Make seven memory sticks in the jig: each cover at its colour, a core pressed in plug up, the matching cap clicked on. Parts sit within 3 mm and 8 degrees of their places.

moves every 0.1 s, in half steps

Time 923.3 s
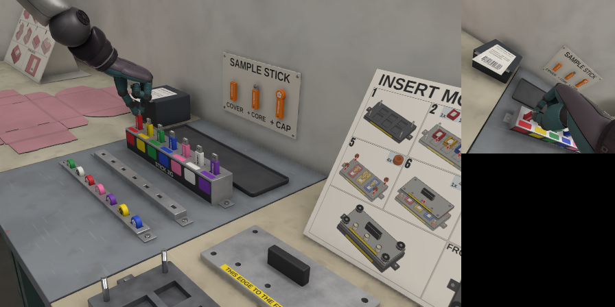C525 R447587494506600505585492552000t515542624i516555625m507545563r490543556l478542551e373470446

R500514497t501508497i501492497
R500510497t500499500i500501500
Rt500497500i500503500
Rt500495500i500505500
Rt500492500i499506500m500498503r500498504l501498502
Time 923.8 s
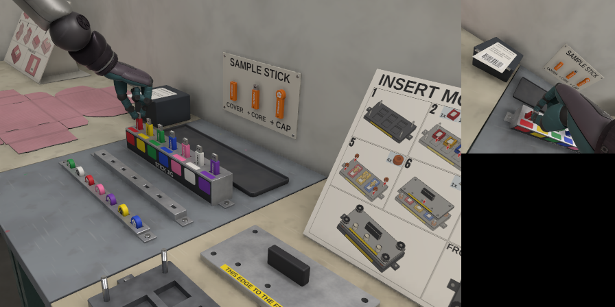C525 R447589494506600505585492552000t515539624i516558626m507545563r490543556l478542551e373471447

Ri499504500m500499507r500499504l501497503
Rt500496500i499501500m500499505r500498507l500499504
Rt500499500m500500503l500499503
R500490497t500498500i500501500m500500502r500500504
R500476497r500500502l501500502
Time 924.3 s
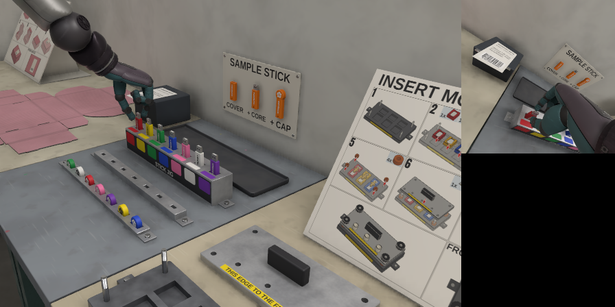C525 R447589494506600505585492552005t515532624i515562626m507543569r490540563l478539556e373471447

R496456483m500500502r500500502l501500502
R486436460m500500502r500500502
R473446429499498502500m500500502l500500502
R462478401499496502500m500500502r500500501
R457518386499494502500m500500502l500500502e473484483
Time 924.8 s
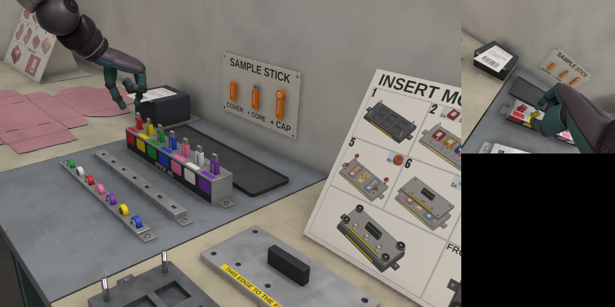C525 R443580485505600505584493553008t515531624i516563626m507543572r490541566l479539559e371462439

R456546381e472510508
R455562385499496502500m499501502e477528528
R457570386496496502500e487542541
R458574388
R460578389497496500500
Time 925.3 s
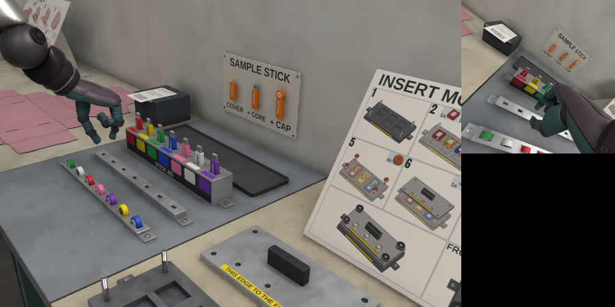C525 R434592461505600504583494556008t515531624i516563626m506544575r490540566l479539560e366467444

R466568407499496502500
R477546437
R490524465
hold
R498502493
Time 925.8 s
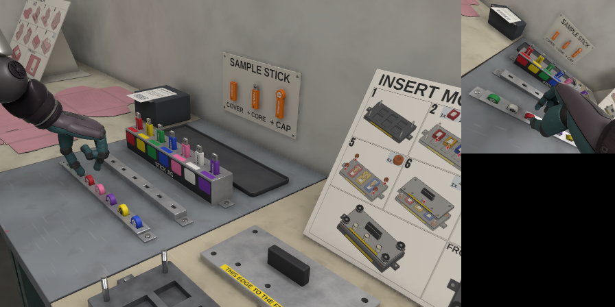C525 R430602449504600503582495558008t515531624i516563626m506544575r490540566l479539560e368477451

hold
hold
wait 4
R500514497
R500526497500502500500t500504500i500494500
R500528497
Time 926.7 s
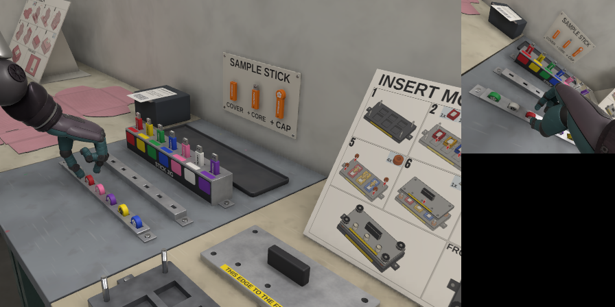C525 R430603449504600503582495557007t515531624i516562626m506544575r490540566l479539560e368479452

R498520499t500504500i500494500
R500510497t500504500i501494500
Rt500504500i501494500
Rt500501500i500496499
Rt501505498i501493497m500500498r500500499l500500499
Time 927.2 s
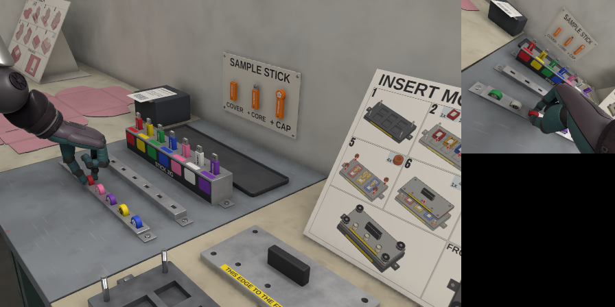C525 R430606449504600503582495557000t515535625i516556627m506544575r490540566l479539560e369482454

Rt501510496i502489495m501500497r500500497l501500497
Rt502513495i502490495
R500494497t501512496m500500497r500500497l501501497
R500482497m500500497r500500497l501500497
R506464515t501509497m500500497r500500497
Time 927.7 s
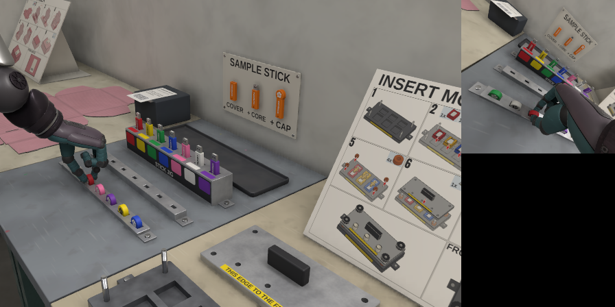C525 R430605449504600503582495557000t515536624i516556626m506544570r490540562l479540556e369481454

R517450545m500500497r500500497l500500498e485444464
R530440577
R536438595t501510497m500500497r500501497l500500498
R541440601
R541442604m500500497r500501498l500501498
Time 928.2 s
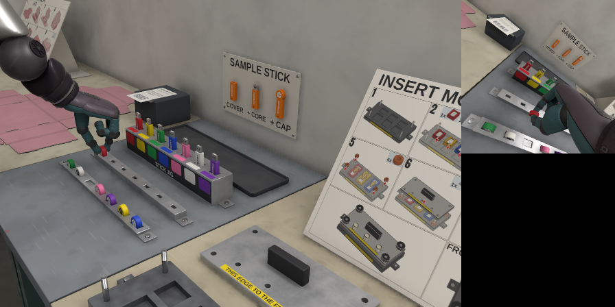C525 R435595463504600503582495557000t515536624i516555625m506544566r490541558l479539553e368469445

R543446605
R541448607501498498500m500500497r499501498
R541454607
R543458608m500501499r499501499l500501499
R536470592
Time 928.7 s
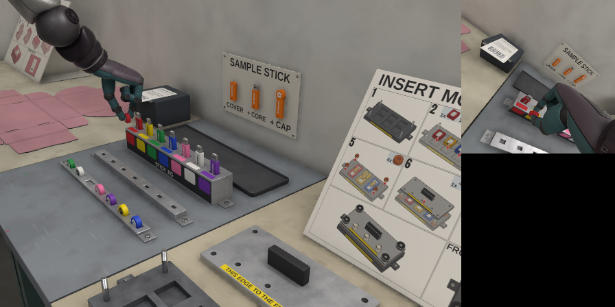C525 R444585486504600503582495557000t515535624i516555625m506545563r490542556l478541551e374464441

R524484562500500500500
R511496530
hold
hold
hold
hold
